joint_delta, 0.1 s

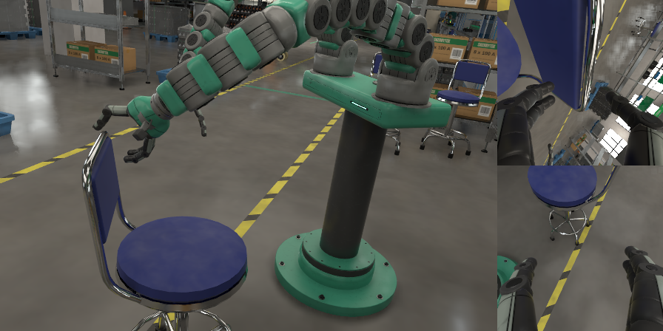R joints -17 19 22 22 32 9 -38, 695 -69 685, 25 53 -81, 96 -27 12, 126, tips 0 -75 146, 12 74 147, -12 74 147. L joints 18 26 4 9 55 19 106, 928 349 802, 60 -49 -64, 68 -12 73, 76, tips 0 47 146, 12 -46 147, -12 -46 147. Camera 956 1223 1122, -34 -85 -39, -94 33 9

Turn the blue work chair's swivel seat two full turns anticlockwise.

L497503501497505499510501t500500500i500499500m500499500
